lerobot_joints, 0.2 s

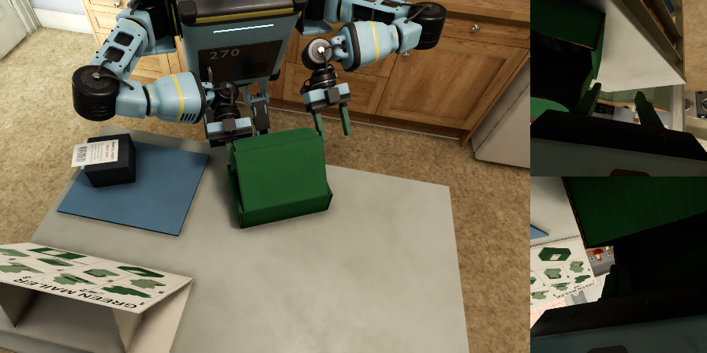R joints 119 29 -111 130 8 -100 113, 532 -107 1013, 97 -5 -25, 6 100 5, 2. L joints 126 43 -98 135 46 -92 99, 497 165 1028, 75 8 -65, -9 100 1, 60. Torso joints 418. Base. Camera 1065 -202 1714, -56 18 -81, 26 97 3
{"right_j1.pos": 118.9, "right_j2.pos": 29.1, "right_j3.pos": -111.0, "right_j4.pos": 130.5, "right_j5.pos": 8.0, "right_j6.pos": -99.8, "right_j7.pos": 113.1, "right_grip.pos": 2, "left_j1.pos": 125.6, "left_j2.pos": 42.8, "left_j3.pos": -97.8, "left_j4.pos": 135.4, "left_j5.pos": 46.0, "left_j6.pos": -91.9, "left_j7.pos": 98.7, "left_grip.pos": 55, "t1.pos": 418.3, "forward.pos": 0.0, "left.pos": 0.0, "turn_left.pos": 0.0}

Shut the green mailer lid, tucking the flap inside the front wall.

{"right_j1.pos": 118.8, "right_j2.pos": 29.0, "right_j3.pos": -110.9, "right_j4.pos": 130.2, "right_j5.pos": 8.7, "right_j6.pos": -99.5, "right_j7.pos": 112.8, "right_grip.pos": 0, "left_j1.pos": 128.7, "left_j2.pos": 48.9, "left_j3.pos": -94.0, "left_j4.pos": 132.9, "left_j5.pos": 57.2, "left_j6.pos": -80.0, "left_j7.pos": 79.5, "left_grip.pos": 55, "t1.pos": 418.4, "forward.pos": 0.0, "left.pos": -0.2, "turn_left.pos": 0.0}
